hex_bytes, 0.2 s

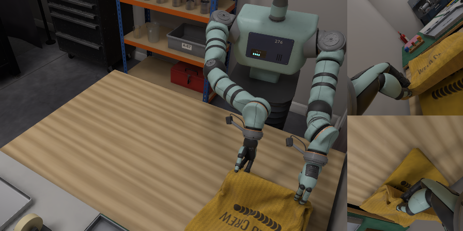R 212 772 635, -53 34 -78, 46 88 7, 2, tips 12 27 105, 18 41 105, 2 41 105. L 372 770 530, -12 98 -17, 32 19 93, 0, tips 7 -28 105, 18 -37 104, 4 -43 106. Base. Camera 923, 0 65 76, 100 -1 0

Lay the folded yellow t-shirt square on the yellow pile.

8408897AA7AC8237F8FFF8008008008008008008008008007E089C8568218047FEFFF800800800800800800800800800800800800
